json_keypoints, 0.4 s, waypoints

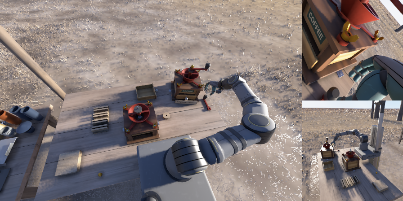R 462 -378 883, -1 1 -100, 99 14 0, 44, tips 13 11 104, 18 67 105, 3 68 105. Base. Head -11 54. Camera 11 143 1525, 57 -12 -81, -20 -98 0
{"arm": {"points": [462.2, -379.3, 1002.6, 430.0, -382.0, 882.7, 493.2, -373.3, 882.5], "thumb": [12.7, 11.2, 104.3], "index": [17.8, 67.3, 105.4], "middle": [3.1, 67.8, 104.9]}, "base": [0.0, 0.0, 0.000], "head": [-0.200, 0.948]}

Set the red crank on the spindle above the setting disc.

{"arm": {"points": [461.9, -379.9, 940.6, 431.0, -385.8, 820.4, 494.1, -373.8, 820.8], "thumb": [12.8, 10.8, 104.4], "index": [17.8, 67.5, 105.4], "middle": [3.2, 67.2, 105.1]}, "base": [-0.2, 0.0, 0.000], "head": [-0.200, 0.945]}
